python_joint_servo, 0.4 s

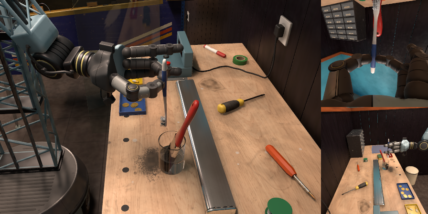R joints -25 56 29 118 -24 -67 -105, 518 675 265, 37 93 -8, -93 37 4, 7, tips 0 -19 158, 30 96 176, 0 12 159, -30 106 172. Torso joints 690. Camera 1086 621 610, -81 6 -59, 8 100 -1
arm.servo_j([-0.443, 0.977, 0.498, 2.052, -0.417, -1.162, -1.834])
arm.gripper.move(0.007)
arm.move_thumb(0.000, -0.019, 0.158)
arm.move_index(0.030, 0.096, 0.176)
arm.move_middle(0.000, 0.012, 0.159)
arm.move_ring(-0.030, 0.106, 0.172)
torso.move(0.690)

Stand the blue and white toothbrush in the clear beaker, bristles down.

arm.servo_j([-0.458, 0.999, 0.486, 2.027, -0.419, -1.176, -1.854])
arm.gripper.move(0.000)
arm.move_thumb(0.000, -0.015, 0.156)
arm.move_index(0.030, 0.095, 0.176)
arm.move_middle(0.000, 0.007, 0.157)
arm.move_ring(-0.030, 0.108, 0.171)
